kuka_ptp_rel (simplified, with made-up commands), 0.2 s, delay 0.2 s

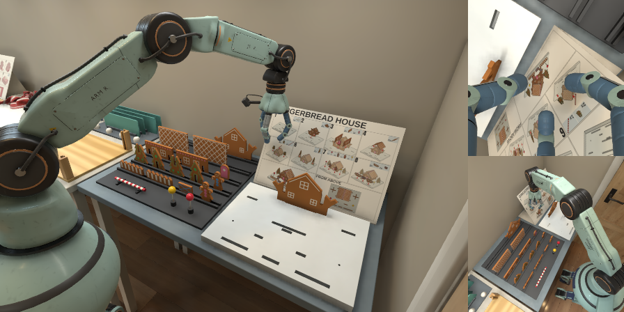R joints 34 46 55 3 75 -27, 517 -360 197, -5 0 -100, 99 -14 -5, 42, tips 0 -29 146, 25 15 147, -25 15 146. Torso joints 285. Base. Camera -283 -556 573, 81 33 -49, 38 -92 1

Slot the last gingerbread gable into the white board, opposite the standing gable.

PTP_REL {A1 -4.01, A2 1.01, A3 -2.69, A4 -0.18, A5 0.79, A6 3.70}
GRIP(43.0)
